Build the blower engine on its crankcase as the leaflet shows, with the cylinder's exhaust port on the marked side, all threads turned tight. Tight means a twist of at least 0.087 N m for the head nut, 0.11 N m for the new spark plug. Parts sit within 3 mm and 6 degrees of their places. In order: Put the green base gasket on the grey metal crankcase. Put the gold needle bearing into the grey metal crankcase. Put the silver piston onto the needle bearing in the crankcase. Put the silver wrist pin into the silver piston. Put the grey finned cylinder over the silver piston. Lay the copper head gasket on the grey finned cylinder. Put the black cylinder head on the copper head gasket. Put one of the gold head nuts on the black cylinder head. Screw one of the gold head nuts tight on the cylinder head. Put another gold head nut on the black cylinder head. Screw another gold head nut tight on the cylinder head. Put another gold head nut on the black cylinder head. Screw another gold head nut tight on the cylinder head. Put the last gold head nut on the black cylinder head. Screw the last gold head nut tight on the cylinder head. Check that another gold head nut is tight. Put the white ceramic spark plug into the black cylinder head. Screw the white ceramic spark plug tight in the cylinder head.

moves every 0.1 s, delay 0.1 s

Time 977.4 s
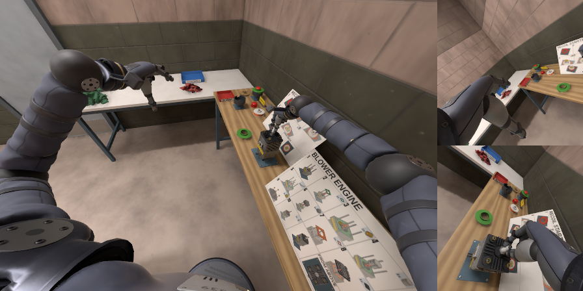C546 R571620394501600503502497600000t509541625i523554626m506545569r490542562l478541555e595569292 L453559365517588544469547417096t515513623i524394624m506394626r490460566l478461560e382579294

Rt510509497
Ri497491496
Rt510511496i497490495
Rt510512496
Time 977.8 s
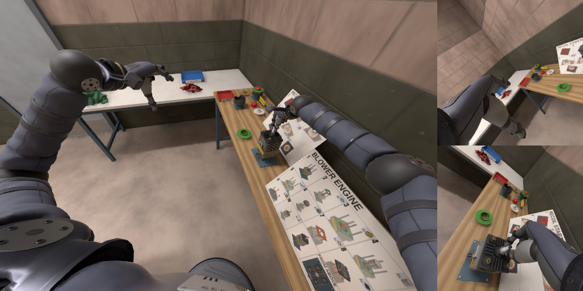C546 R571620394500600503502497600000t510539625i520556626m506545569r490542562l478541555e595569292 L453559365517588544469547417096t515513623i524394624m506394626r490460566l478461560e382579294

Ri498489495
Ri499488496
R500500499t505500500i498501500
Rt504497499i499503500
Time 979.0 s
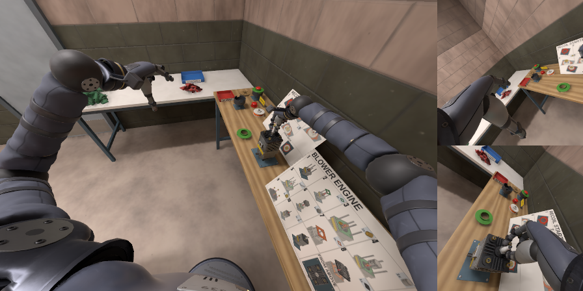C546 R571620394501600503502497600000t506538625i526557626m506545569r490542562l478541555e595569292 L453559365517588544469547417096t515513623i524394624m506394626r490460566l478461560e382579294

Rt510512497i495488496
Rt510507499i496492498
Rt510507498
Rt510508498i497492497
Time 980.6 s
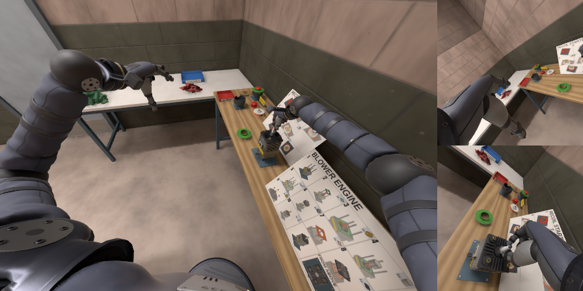C546 R571620394501600503502497600005t515534625i517561626m506545569r490542562l478541555e595569292 L453559365517588544469547417096t515513623i524394624m506394626r490460566l478461560e382579294

Rt492506500i508495500
Rt498508499i502494499
Rt506510498i497490497
Rt510512497i495488496
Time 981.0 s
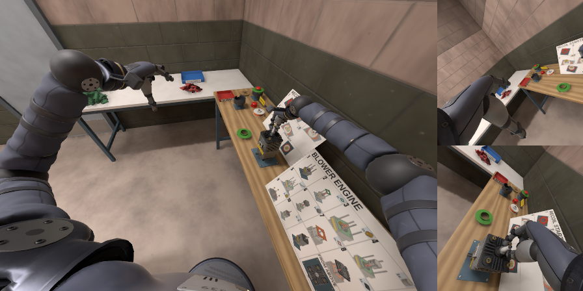C546 R571620394501600503502497600000t507540625i525556625m506545569r490542562l478541555e595569292 L453559365517588544469547417096t515513623i524394624m506394626r490460566l478461560e382579294

Rt511507499i496491498
hold
Rt510508498i497492497
Rt510509497i497491496
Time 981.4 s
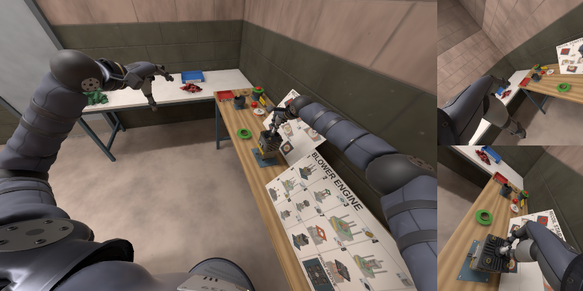C546 R571620394501600503502497600000t510540625i522555626m506545569r490542562l478541555e595569292 L453559365517588544469547417096t515513623i524394624m506394626r490460566l478461560e382579294

Rt510510496
Rt510511496i498489496
Rt510512496i498489496
Ri498488495
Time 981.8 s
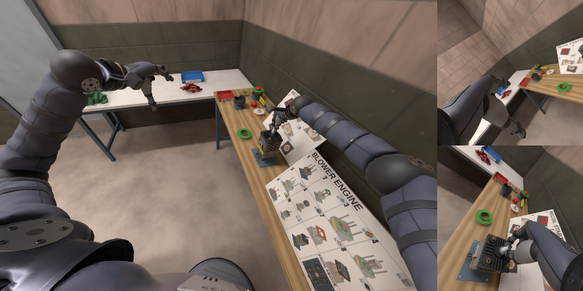C546 R571620394501600503502497600000t511539625i520556626m506545569r490542562l478541555e595569292 L453559365517588544469547417096t515513623i524394624m506394626r490460566l478461560e382579294

hold
Rt504499500i498501500
Rt504497500i499504500
Rt503496500i500505500
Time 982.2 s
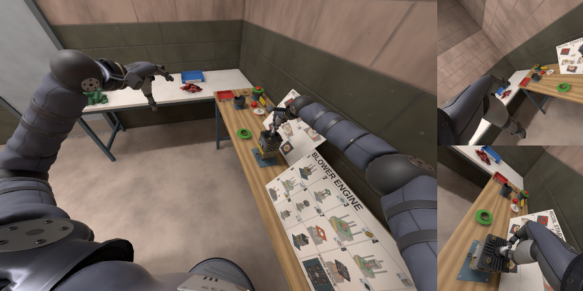C546 R571620394501600503502497600000t515537625i516558626m506545569r490542562l478541555e595569292 L453559365517588544469547417096t515513623i524394624m506394626r490460566l478461560e382579294

Rt500497499i502503499
Rt494499500i506501500
R500500500t490502500i509498500
Rt490504500i509496500
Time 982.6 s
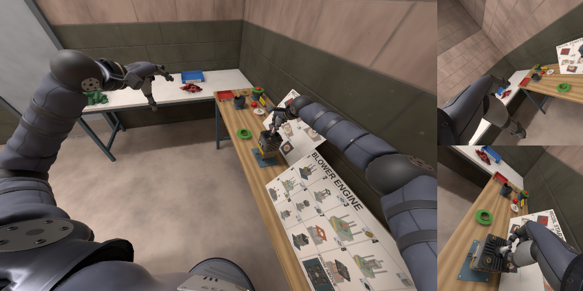C546 R571620394501600503502497600005t513534625i519561626m506545569r490542562l478541555e595569292 L453559365517588544469547417096t515513623i524394624m506394626r490460566l478461560e382579294

Rt495506499i504494499
Rt503509499i499491499
Rt508512498i495488497
Rt509512498i495488497
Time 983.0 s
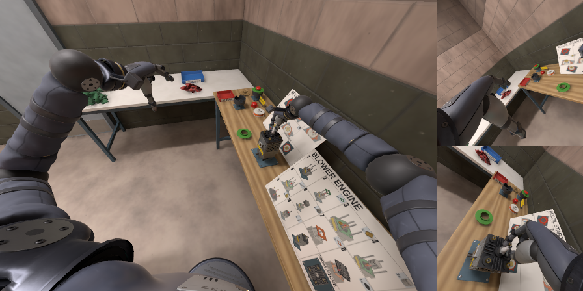C546 R571620394501600503502497600000t508541624i525555625m506545569r490542562l478541555e595569292 L453559365517588544469547417096t515513623i524394624m506394626r490460566l478461560e382579294

Rt510507499i496492497
Rt510508498
Rt511508497
Rt511510497i498491496
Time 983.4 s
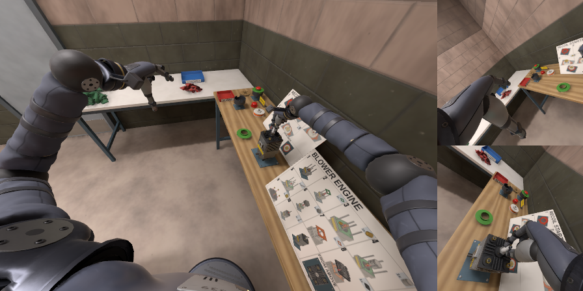C546 R571620394501600503502497600000t509540625i522555626m506545569r490542562l478541555e595569292 L453559365517588544469547417096t515513623i524394624m506394626r490460566l478461560e382579294

Rt510511496i497490495
Rt510512496
hold
hold
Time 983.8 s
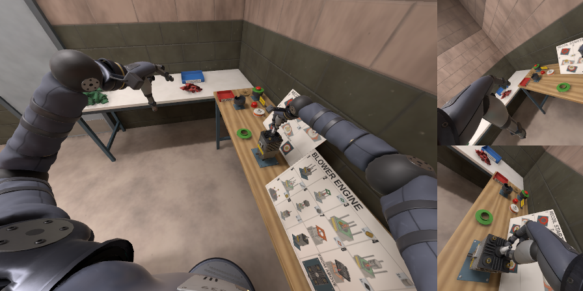C546 R571621394501600503502497600000t512539625i518557626m506545569r490542562l478541555e595569292 L453559365517588544469547417096t515513623i524394624m506394626r490460566l478461560e382579294

hold
Rt505497500i498502500
Rt504495500i497505500
Rt503495500i499504500
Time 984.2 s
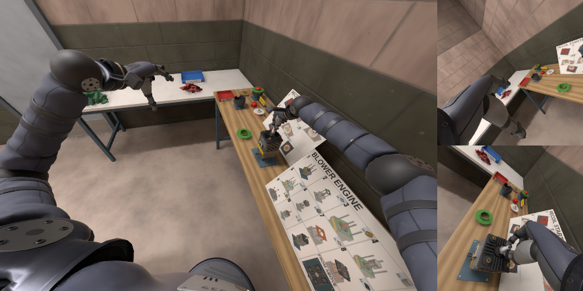C546 R571621394501600503502497600000t514537625i517559626m506545569r490542562l478541555e595569292 L453559365517588544469547417096t515513623i524394624m506394626r490460566l478461560e382579294

Rt497498500i504503500
Rt491501500i508499500
Rt489504500i509496500
Rt493506500i507495500
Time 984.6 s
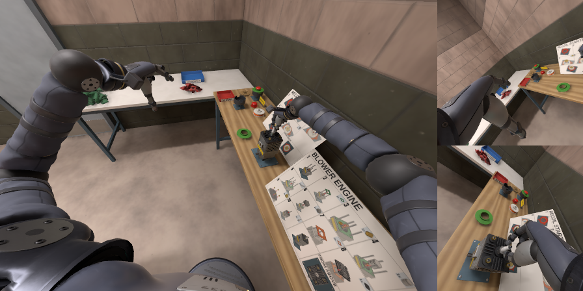C546 R571620394501600503502497600004t511534625i522561626m506545569r490542562l478541555e595569292 L453559365517588544469547417096t515513623i524394624m506394626r490460566l478461560e382579294

Rt500508499i501493499
Rt507511498i497490497
Rt510512497i495487496
Rt510507499i496492498
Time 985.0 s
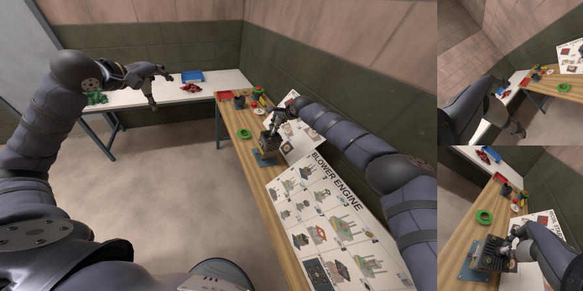C546 R571621394501600503502497600000t508541625i524554625m506545569r490542562l478541555e595569292 L453559365517588544469547417096t515513623i524394624m506394626r490460566l478461560e382579294

hold
Rt510508498i497492497
Rt510509497i497491496
Rt510510496
